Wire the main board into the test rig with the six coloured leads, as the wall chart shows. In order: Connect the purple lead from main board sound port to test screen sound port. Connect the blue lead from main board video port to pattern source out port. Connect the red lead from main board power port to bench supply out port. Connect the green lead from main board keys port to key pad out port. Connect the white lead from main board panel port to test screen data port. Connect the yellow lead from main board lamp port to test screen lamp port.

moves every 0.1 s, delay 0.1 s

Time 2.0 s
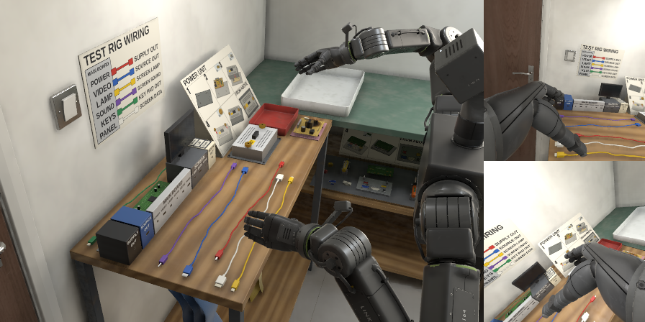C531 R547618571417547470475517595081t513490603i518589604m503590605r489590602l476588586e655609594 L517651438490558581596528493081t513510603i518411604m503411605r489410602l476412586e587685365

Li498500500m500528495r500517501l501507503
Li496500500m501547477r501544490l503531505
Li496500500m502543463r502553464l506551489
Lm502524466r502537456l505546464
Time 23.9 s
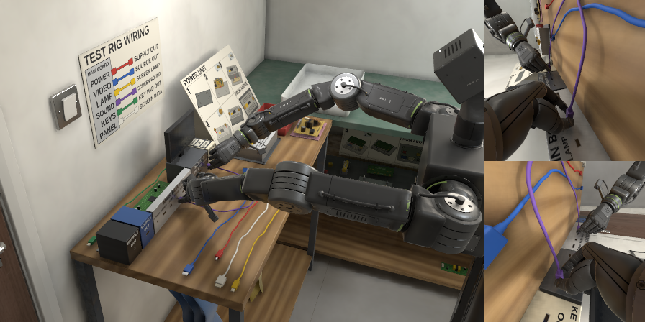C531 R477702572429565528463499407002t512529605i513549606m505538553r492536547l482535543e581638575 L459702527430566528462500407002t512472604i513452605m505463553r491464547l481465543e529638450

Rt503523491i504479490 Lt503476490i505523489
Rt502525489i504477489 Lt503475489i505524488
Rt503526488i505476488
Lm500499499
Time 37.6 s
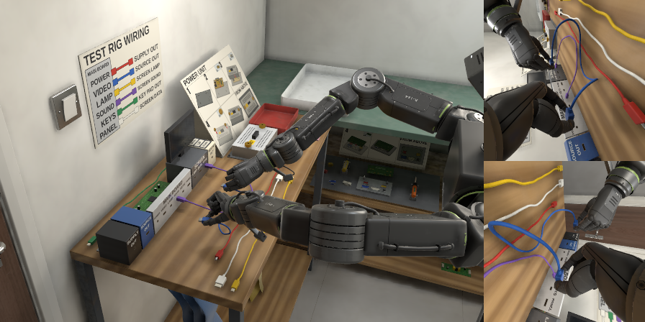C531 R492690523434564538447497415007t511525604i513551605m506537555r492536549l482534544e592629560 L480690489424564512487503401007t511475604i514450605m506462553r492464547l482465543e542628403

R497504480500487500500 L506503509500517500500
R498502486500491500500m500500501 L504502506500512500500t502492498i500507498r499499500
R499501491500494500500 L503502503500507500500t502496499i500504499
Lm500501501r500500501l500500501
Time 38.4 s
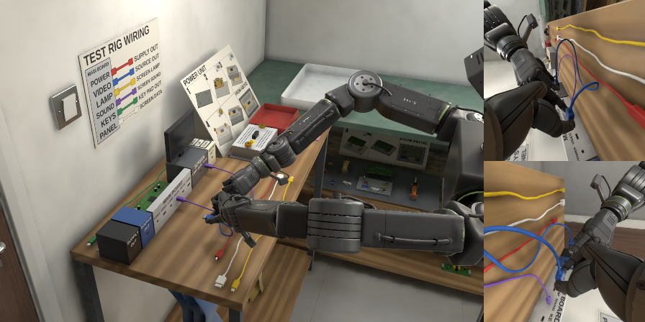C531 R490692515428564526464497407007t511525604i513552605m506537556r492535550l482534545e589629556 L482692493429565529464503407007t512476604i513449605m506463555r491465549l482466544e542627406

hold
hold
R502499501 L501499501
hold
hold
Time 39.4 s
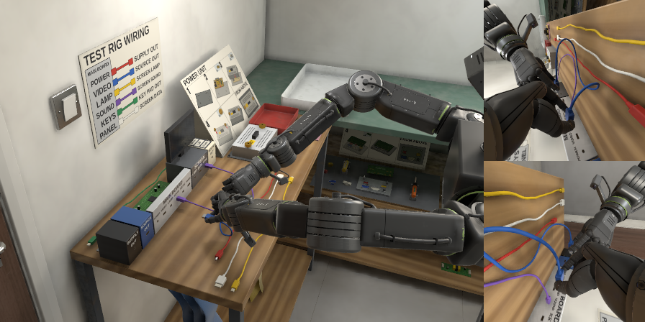C531 R489691514428564526464497407007t511525604i513552605m506537556r492535550l482534545e587629555 L481691493429564529464503407007t512476604i513449605m506463555r491465549l482466544e540627406

B536528500
B542533500
B542533499
L503497499 B536528500
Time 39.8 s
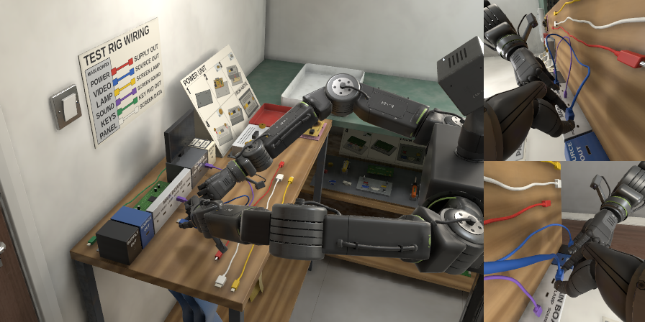C531 R468693508428565526464497407007t511525604i513552605m506537556r492535550l482534545e567629549 L459693487430565529464503407007t512476604i513449605m506463555r491465549l482466544e520627401

B526521500
B513511500
hold
hold
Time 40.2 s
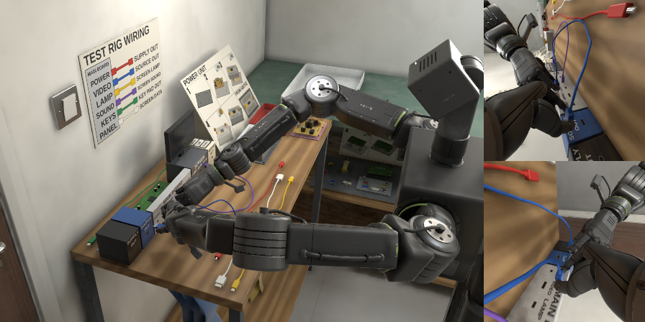C531 R460692505428564526463497407007t511525604i513552605m506537556r492535550l482534545e559629547 L451692484430565529464503407007t512476604i513449605m506463555r491465549l482466544e512627397

hold
hold
hold
hold
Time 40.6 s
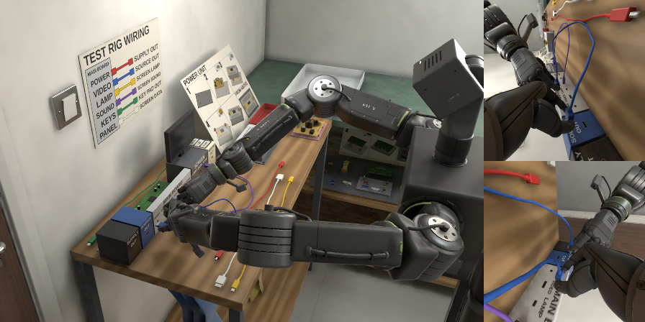C531 R460692506428564526464497407007t511525604i513552605m506537556r492535550l482534545e559629546 L452692484430565529464503407007t512476604i513449605m506463555r491465549l482466544e512627398

hold
hold
hold
hold
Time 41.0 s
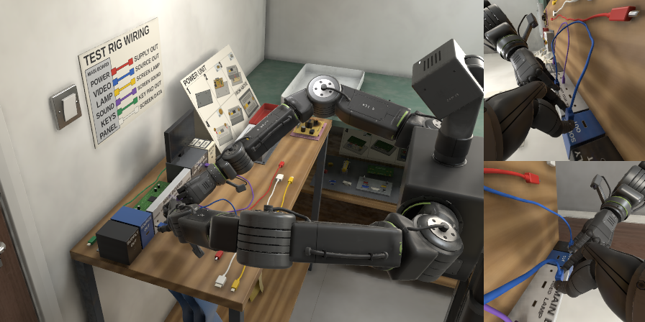C531 R460692506428564526464497407007t511525604i513552605m506537556r492535550l482534545e559629547 L452692484429565529464503407007t512476604i513449605m506463555r491465549l482466544e512627398

R499506501 L499505501
R497512501 L497511503
R494519502500501500500 L494518504499501499500
R491523502 L492521506
R490521503501501500500 L490520506
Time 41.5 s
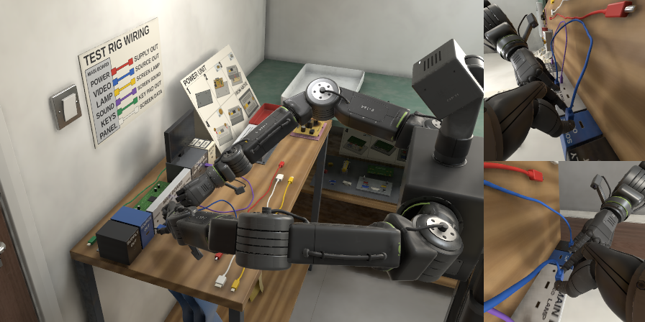C531 R459695506428564526463497407007t511525604i513552605m506537556r492535550l482534545e558632546 L451695485430565529464503407007t512476604i513449605m506463555r491465549l482466544e511629399

R490517503 L490516506
R492511504 L492510504
R494505503 L494506503
R496502502 L496502502
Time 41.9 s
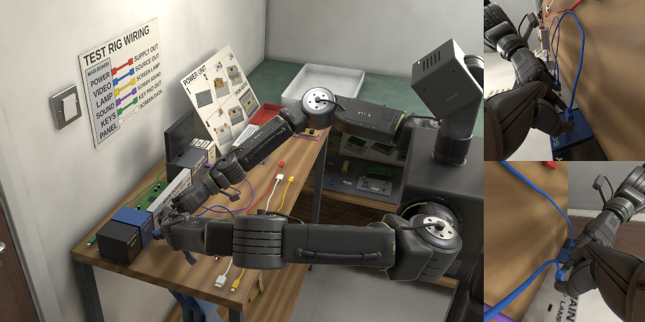C531 R456701507429564527463498407007t511525604i513552605m506537556r492535550l482534545e556637543 L447701487431566529463503407007t512476604i513449605m506463555r491465549l482466544e510634403

hold
hold
hold
hold
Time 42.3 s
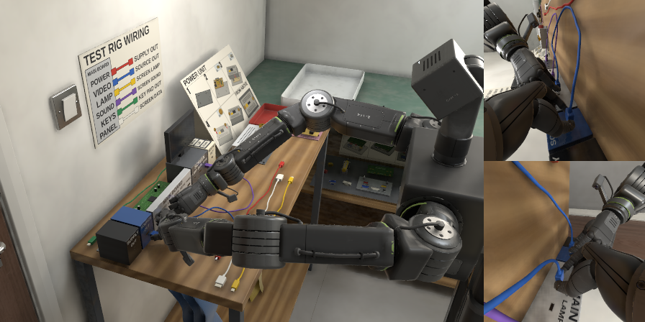C531 R454702507428564527463498407007t511525604i513552605m506537556r492535550l482534545e555638542 L446701487430566529464503407007t512476604i513449605m506463555r491465549l482466544e510635405

R501500500t502511497i501489497 L501500500t502491498i501509497l501500501
Rt502512497i502488496m500500498r500501499l501500499 L499501500t502490497i501510496m500500499r500499499l501499500
R500501501r500501498l500501498 L498501501t502489497i502511496l500499499
R499500501i502488496m500500498 L497500501m500499498r500499498
R499500502 L497499501
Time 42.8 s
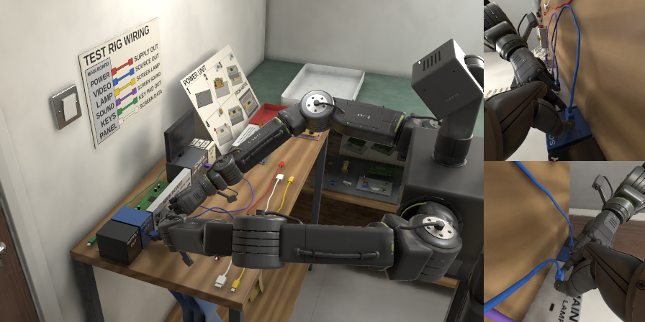C531 R454702508428564527463498407006t511525604i513551605m506537554r492536548l482535544e555638541 L445702487430566529463503407006t512475604i514450605m506463554r491464548l482465544e509635406

R498499502 L498499501
R498499502 L498499501
R498499502501501500500 L498499501499500500500
R497500502 L496499502
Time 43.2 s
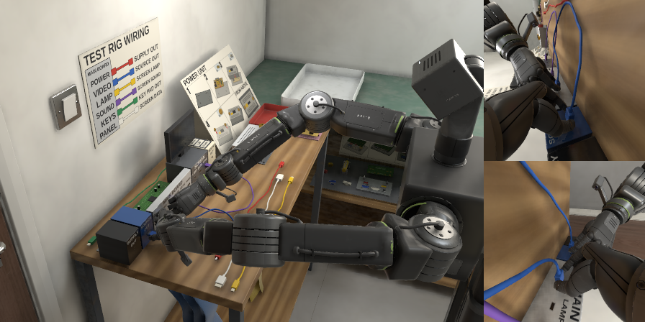C531 R453702508428564527463498407006t512525605i513551605m506537554r492536548l481535543e554638540 L445702488430566529463503407007t512475604i514450605m506462553r491464547l481465543e509635406

R496500502 L496499502498500501500t501488497i501512496
R496500503502500499500t502515495i502486495m500501499r499500499 L495499503t501485496i501514495
R495499503t502518494i503484494 L494500503498499501500t501483495i502516494
Rt502520493i503481493 Lt501480493i503519492
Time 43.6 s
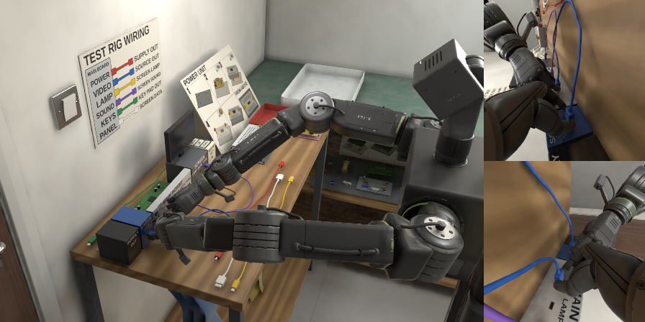C531 R452702508429564528462499407006t513525604i513551605m506538553r492536547l481535543e553637537 L444701488430566528463501407006t513475604i513450605m506462553r491464547l481465543e509635409

R496500503t502522492i504479491 Lt501478492i504521491
Rt502524490i504477489 L497500502499500501500t501476490i502523489
Rt502525490i505476489 L497501501
hold
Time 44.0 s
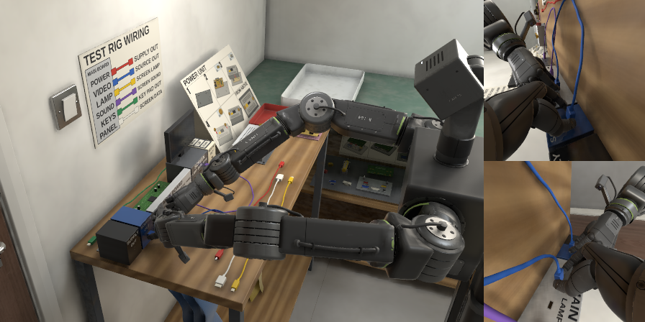C531 R452702508429565529463500407006t514526604i514550605m506538553r491536547l481535543e553637536 L443701488430566527464500407006t515474604i514450605m506462553r491464547l481465543e509634410

hold
hold
R497500503 L496501502
R495500504 L495500502t500478491
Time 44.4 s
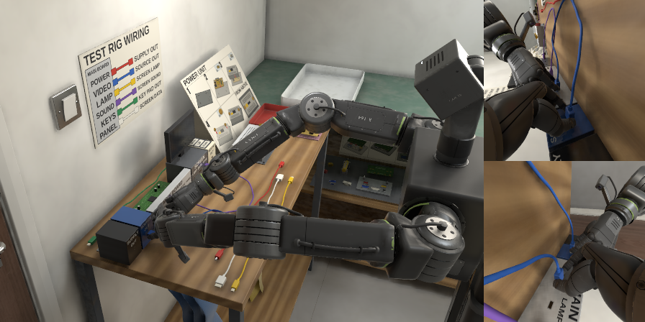C531 R452702508429565529463500407006t514526604i513550605m506538553r491536547l481535543e553637536 L443701488430566527464500407006t515474604i514450605m506462553r491464547l481465543e509634410

R494500504 L493500503
R493500505 L493500503
R493501505 L493501503i503522490
R494501504 L493500503
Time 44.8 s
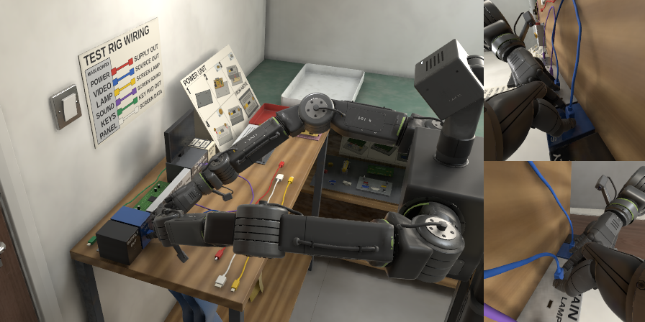C531 R451702509429565529463500407006t515526604i513550605m506538553r491536547l481535543e552637534 L442701489430566527463500407006t515475604i514450605m506462553r491464547l481465543e509635412

R494501504t500524490i504477489
hold
R497502503 L497501501
R501502502 L501501500
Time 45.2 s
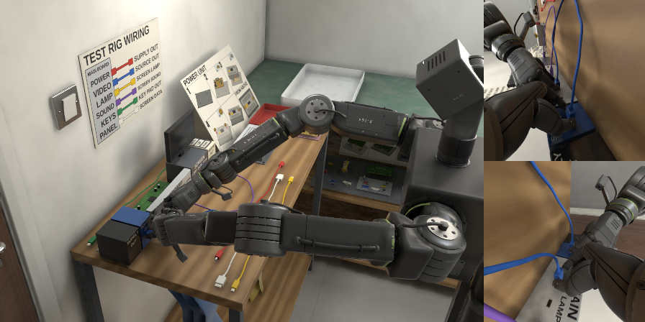C531 R450701509429565529463500407006t515525604i515550605m506538553r491536547l481535543e552637534 L442701489430566527464500407006t516475604i515450605m506462553r491464547l481465543e509635412

R503502501i502479490 L503501499
R504501500 L504501499
hold
L503500499
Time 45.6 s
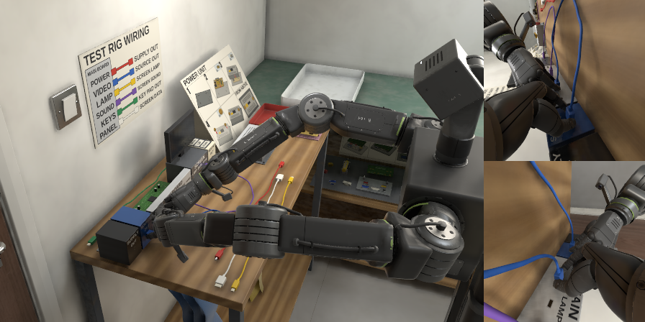C531 R451702509429565529462500407006t514526604i515550605m506538553r491536547l481535543e552637536 L442701489430566527464500407006t514475604i515450605m506462553r491464547l481465543e509634411

Rt503524491i503477490
Lt502481493i502519492l500500499
Lt502488497i501512496
Lt502491498i500510497
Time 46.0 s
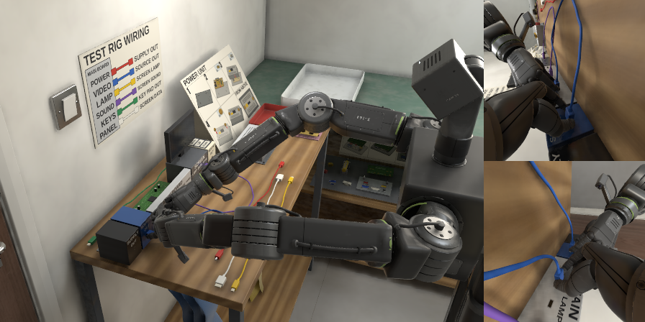C531 R451702509429564529462500407006t513526604i513551605m506538553r491536547l481535543e553637536 L443702488430566527464500407007t513475604i514449605m506462553r491464547l481465542e509634409

hold
R502500500
R503500500t503517494i503483493r500501500 Lt502490497
R504500500t503514495i502486494
Rt502511497i501489496
Rt503513496i501486495
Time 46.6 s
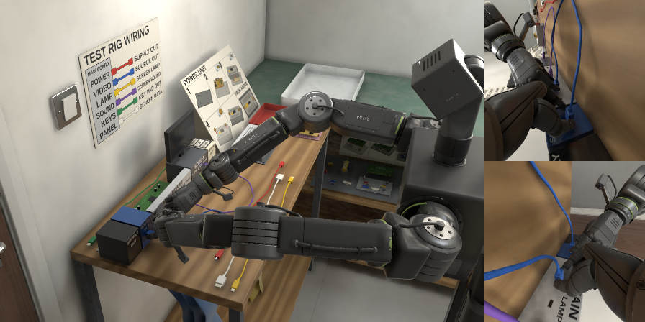C531 R451702509429564529462500407006t513526604i513551605m506538553r491536547l481535543e553636537 L443702488430566527464499407007t513475604i513449605m506462553r491464547l481465542e509634409

Rt504516495i503484494
Rt504518494i503481493
Rt505520493i504479492
Rt505522491i505477490
Rt505523491i505476489
R502499500
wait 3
Rt504520492i504480491 Lt503492498i502509497
Rt502509497i502491497 L501499500t501496499i500504499
Rt500499500i500501500 Lt500501500i500499500
Rt500499500i500501500 Lt500501500
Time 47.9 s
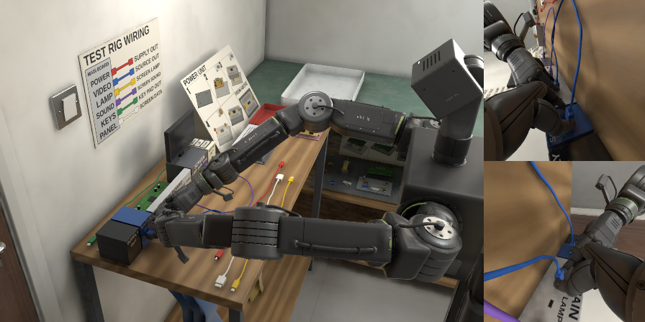C531 R451702509429564529462500407007t513526604i513552605m506538553r491536547l481535543e553636537 L443702488430566527464500407007t513475604i513449606m506462553r491464547l481465542e509634409

R502500500t500498500i499501500 Lt500502500i500498500
Rt500498500i499501500 Lt500502500i500498500
Rt501496500i500504500 Lt500504500i500495500
Rt500496500i500506500m500501503r500500503l500500502 Li500495500m500499503r500500503l500500502
Ri500504500m500499504r500498505l501498504 Lt500502500m500502506r500502505l500501503
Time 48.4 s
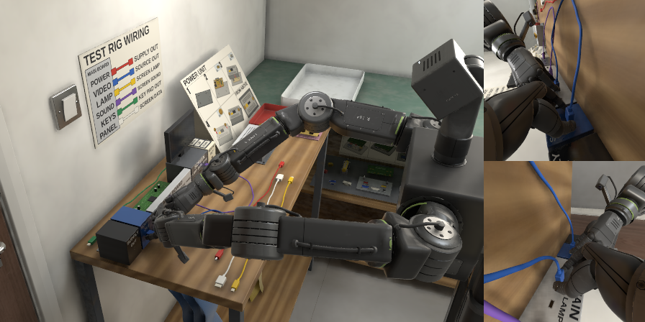C531 R451702509429564529462500407011t513523604i512554606m506538553r491536547l481535543e553637537 L443702488430566527464500407012t513478604i513445606m506462553r491464547l481465542e509634409

Rm500498507r500498506l501497504 Lm500502506r500501503l501502505
Rm499499506r500499503l501498504 L501499500m500501506r500502504l501501503
Rm499499505r500500502l500500502 Ll501502503
R501499500r500500502l500500502 L500499501r500501503l501501502
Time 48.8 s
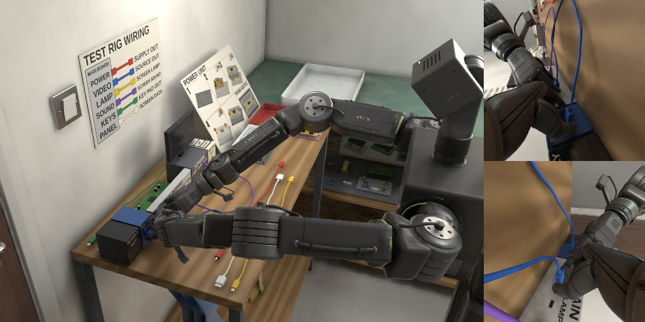C531 R451702509429564529462500407015t513520604i513559606m506537559r491534553l482533548e553637537 L443702488430566527464500407015t513480604i513441606m506464559r491465551l482467547e509634409

Lm499500502
Rm500500501 Lr500500502l500500501
R502496500 L501496500
R502492500r500499501 L502492499l500500501
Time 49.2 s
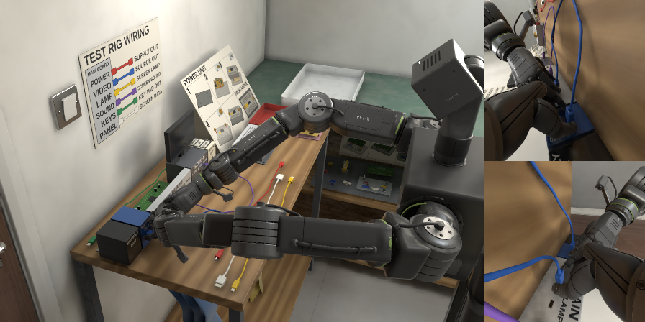C531 R451702509429564529462500407015t513520604i513559606m505536562r491534555l482533549e553636537 L442702489430566527464500407015t513480604i513441606m505464562r492467555l482468549e509634410

R503484501 L503484499
R504475502500501500500t500501500i500499500 L503476498500499500500t500499500i500501499l500499501
R510469507500506501500 L505472496500494500500t500497500i500505499
R517468514500512501500 L508473493501489500500t500499500i500501500
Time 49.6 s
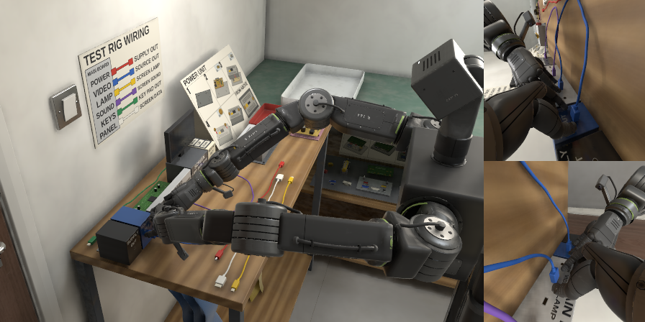C531 R451698509429564529462500407015t513520604i513559606m505536562r491534555l482533549e553633537 L443698488429566527464500407015t513480604i513442605m505464562r492466555l482468550e510631409

R523471520500518501500 L511478490501483500500t500496499i500504499
R527474526500522501500e519486530 L512483487501479501500t500501500i500498500
R529477528500524501500e519490529 L513488485501477501500
R530480529500525501500 L513490484501477501500i499498501
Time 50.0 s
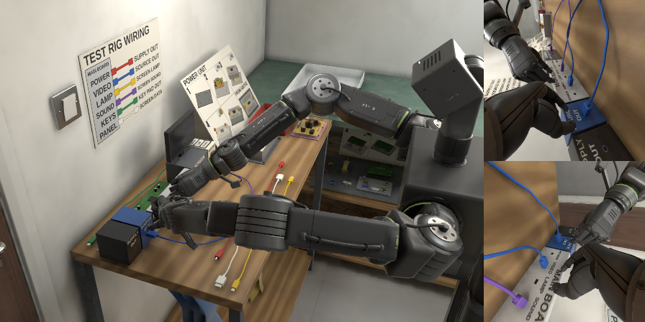C531 R458688516435563542445500416014t513521604i513558606m505536562r491534556l482533549e560625547 L445690485425565515481501402011t513478604i513444605m505464563r492466555l482467550e512624403

R530481530500526501500 L513493485501477501500
R529483530500526501500 L512494485501476501500e500508487
R528486531499526501500 L510495486501476501500e499511491
R526488532499526501500 L509496486501476501500
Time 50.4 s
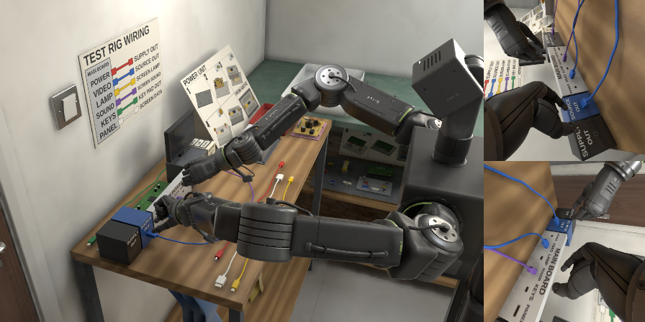C531 R467683525448563558425498434014t513521604i513558606m505536562r491534556l482533549e565622553 L449688479423564496507502400014t513479604i513442606m505463563r492466555l482467550e512625397

R524490533500526501500 L506497487501476501500
R522492534500527501500 L504498488501476501500
R519494535500527501500e502495500 L501499489501476501500
R517496535500527501500e501496499 L499500490501476501500
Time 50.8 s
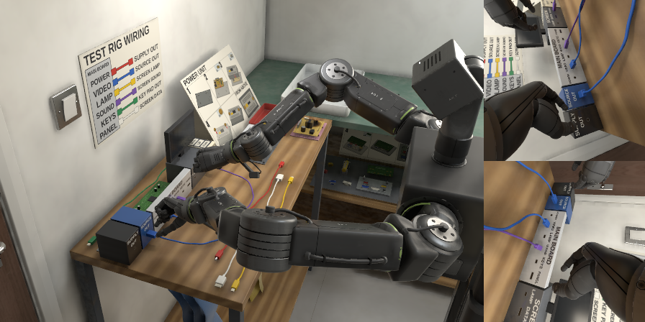C531 R475680536465563569410497457014t513521604i513558606m505536562r491534556l482533549e568620556 L450687475427564477532503405014t513479604i513442606m505463563r492466555l482467550e512627398

R515499537500526501500e498499498 L496500491501476501500
R513501538500526501500e497502498 L494501491500476501500
R511503538500526501500 L492502493500476501500
R510505539500526501500 L489502493501476501500
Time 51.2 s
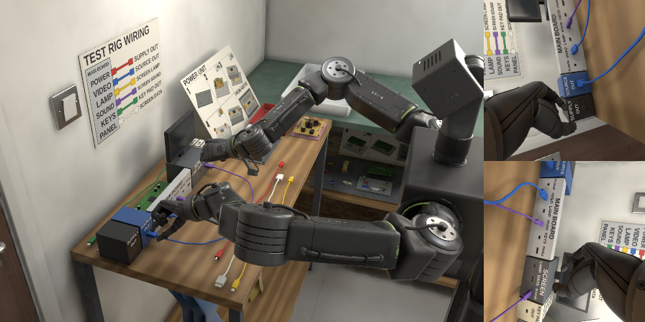C531 R480679546482563575402496480014t513521604i513558606m505536562r491534556l482533549e568620556 L449688472433564462552504415014t513479604i513442606m505463563r492466555l482467550e511628402

R508507540500527500500e492510494 L487503494501476501500
R507507541500527501500e490509491 L486503494501476501500
R506507541500526501500e489510490 L486504494501476501500e500507535
R506508540500526501500e488513491 L486503494501476501500e502508536
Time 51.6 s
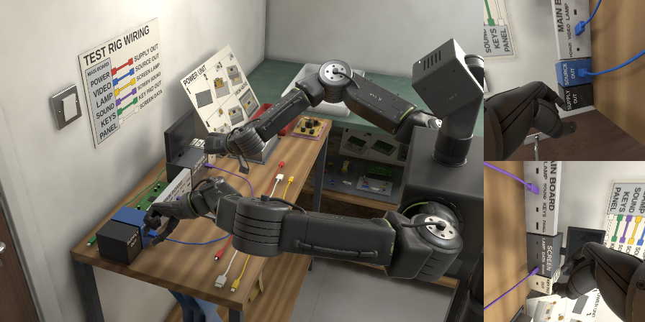C531 R483681560506563577401495512014t513521604i513558606m505536562r491534556l482533549e566622554 L445689469446564445575506434014t513479604i513442606m505463563r492466555l482467550e510631413

R506507537500523501500e489515492 L487503495501478501500e502508534
R505506532500520501500 L489502496500481501500
R504505523500515501500 L492501497500486501500
R503503516500511501500 L495501497500491501500
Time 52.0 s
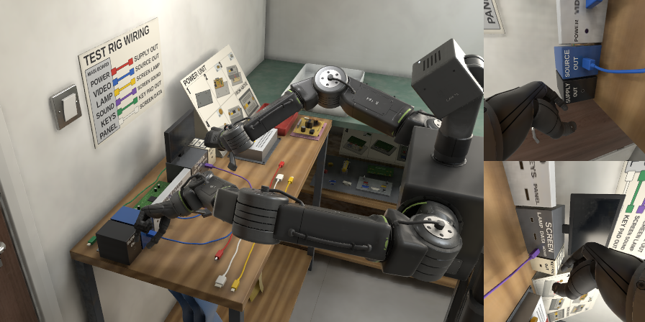C531 R485683571522564574406494534014t513521604i513558606m505536562r491534556l482533549e564625552 L441690467459564435587506451014t513479604i513442606m505463563r492466555l482467550e510633420

hold
R502500504
L500499499500499500500
hold
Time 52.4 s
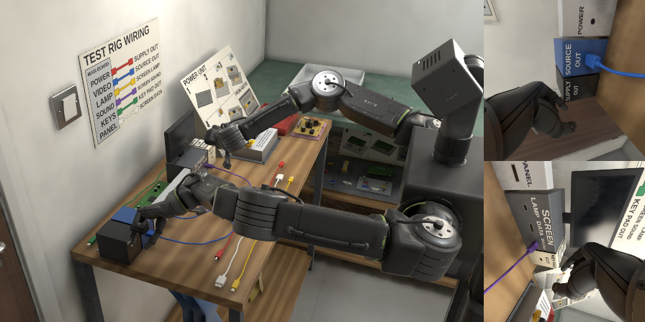C531 R486684575529564571410494543014t513521604i513558606m505536562r491534556l482533549e563628552 L440691466464564432591507458014t513479604i513442606m505463563r492466555l482467550e511634424

hold
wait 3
R501499499
L501499498
hold
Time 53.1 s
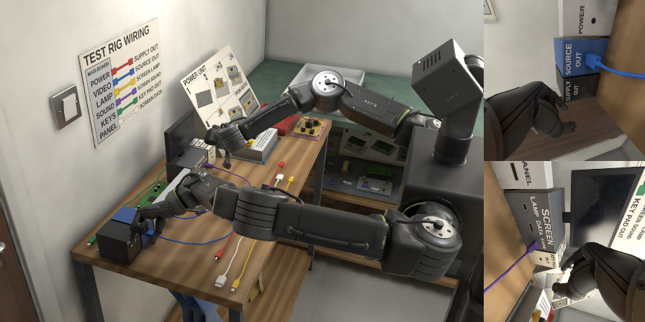C531 R486684575529564571410493543014t513521604i513558606m505536562r491534556l482533549e563628552 L440691466464564432591507459014t513479604i513442606m505463563r492466555l482467550e511634424

R501499499
hold
hold
B498499500
B491494500
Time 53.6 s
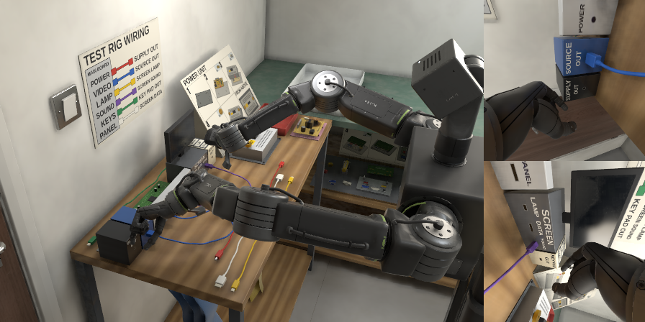C531 R486684575529564571410493543014t513521604i513558606m505536562r491534556l482533549e563628552 L440690466464564432591507459014t513479604i513442606m505463563r492466555l482467550e511634424

B480486500
B468478500
L506495502500500501500 B458472500
B451468500
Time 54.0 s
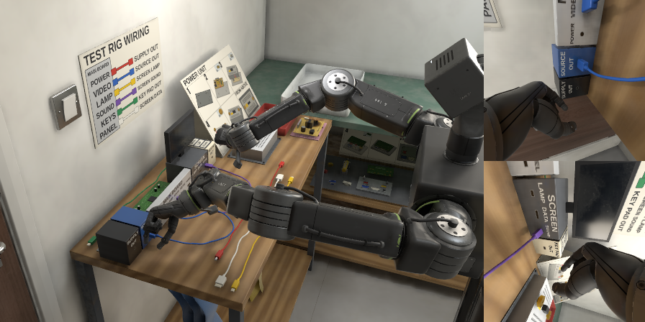C531 R499684578529564571410493543014t513521604i513558606m505536562r491534556l482533549e577627555 L454691469464564432591507459014t513479604i513442606m505463563r492466555l482467550e525634426

B447466500
B448465500
B451467500
B458472500
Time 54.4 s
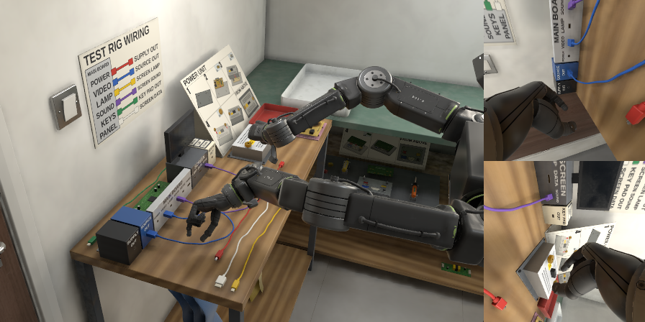C531 R525684583529564571410493543014t513521604i513558606m505536562r491534556l482533549e602628560 L479690475464564432591507459014t513479604i513442606m505463563r492466555l482467550e550634432

B467478500
B478486500
hold
hold
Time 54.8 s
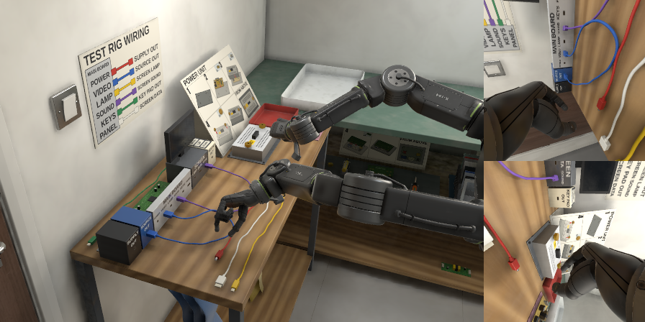C531 R537684586529564571410493543014t513521604i513558606m505536562r491534556l482533549e613628562 L491690477464564432591507459014t513479604i513442606m505463563r492466555l482467550e562635435

hold
hold
R504497500
hold
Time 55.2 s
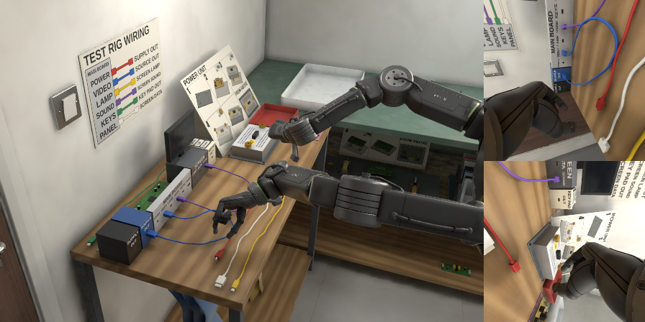C531 R536684586529564571410493543014t513521604i513558606m505536562r491534556l482533549e613628562 L490691477464564432591507459014t513479604i513442606m505463563r492466555l482467550e561634435

hold
hold
R500508499 L499505499
R502518500 L499511500
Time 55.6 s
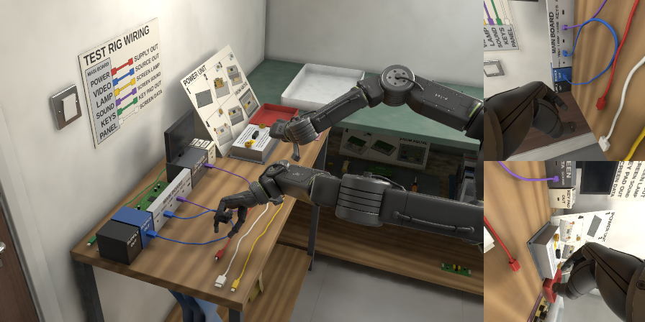C531 R536685586529564571410493543014t513521604i513558606m505536562r491534556l482533549e613628562 L490691477464564432591507459014t513479604i513442606m505463563r492466555l482467550e561634435

R502532500 L497521500
R502543500500499500500 L495529501
R501547500 L495533501
R501544499e491528492 L496532500
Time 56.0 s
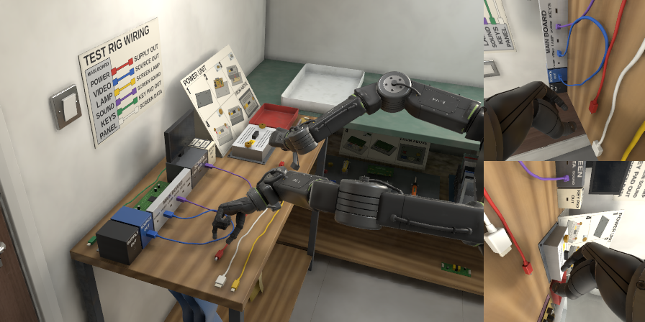C531 R536694586529564571410493542014t513521604i513558606m505536562r491534556l482533549e612632562 L489697477464564432591507459014t513479604i513442606m505463563r492466555l482467550e561638436

R501537499 L498529500500500500500
R501529499 L500525499
R502522499 L501519500
R502515500 L501514499
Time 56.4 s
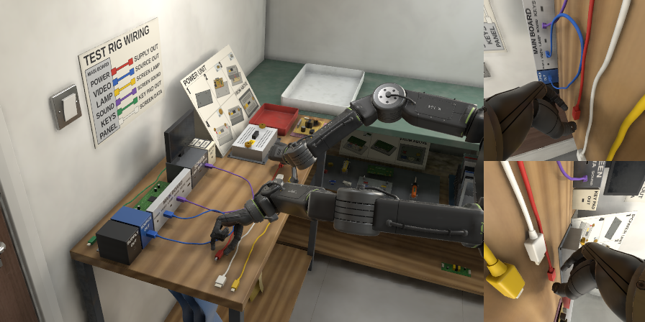C531 R536707586529564571409494542014t513521604i513558606m505536562r491534556l482533549e609641560 L488707477465564432591507459014t513479604i513442606m505463563r492466555l482467550e562646440

R501509500 L501508499
hold
R501502499 L501502499
Rt501500500
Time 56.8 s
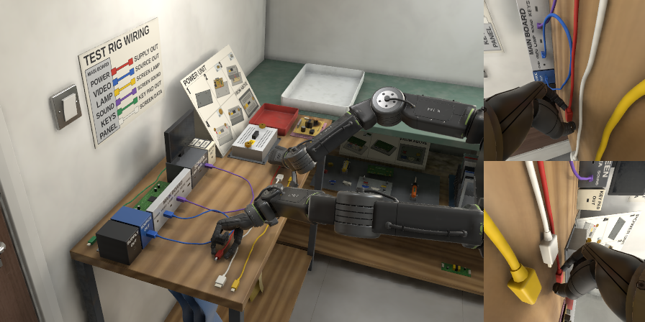C531 R536709586528564571409493542013t511521604i513558606m505536562r491534556l482533549e609643559 L488709477465564432591507459013t511479604i513442606m505463563r492466555l482467550e562648440

hold
Rt502500500
Rt503500501 Lt503501501
hold
Rt503502501i500495500 Lt503499501i500504500
Rt502505500i500493500 Lt502495501i500506500
R500500501t502506500i500493500 L500501500t502495500i500507500
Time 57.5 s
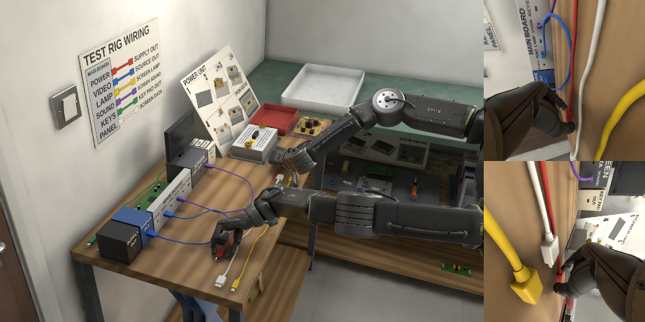C531 R536709585528564571409494542011t511522605i513554606m505536562r491534556l482533549e609643559 L488709477465564432591507459011t510478605i513445606m505464563r492466555l482467550e562648440

Rt502507500i501493500 Lt502494500i501507500
Rt502506500i501493500 Lt503493500i501507500
Rt502507499i501492499 L501500500t503493500i501507500
Rt502504499i501494498 Lt502497500i501508499
